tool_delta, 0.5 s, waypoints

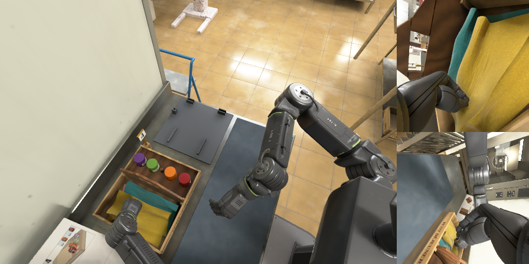R 39 665 140, -53 81 25, -47 -4 -88, 0, tips 12 37 103, 18 44 105, 3 41 105, -10 42 103, -23 43 92. L -292 833 153, -50 86 2, -36 -18 -91, 0, tips 10 -37 104, 15 -41 105, 4 -41 106, -10 -38 102, -23 -40 92. Base. Camera 857, -3 85 52, 100 3 0

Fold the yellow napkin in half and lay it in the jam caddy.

R500500500500500500501t501503499i500498499m500499499r500500500l500500500 L490503458502501499501t505484493i501510496m500506496r500500500l500500500 B500500500
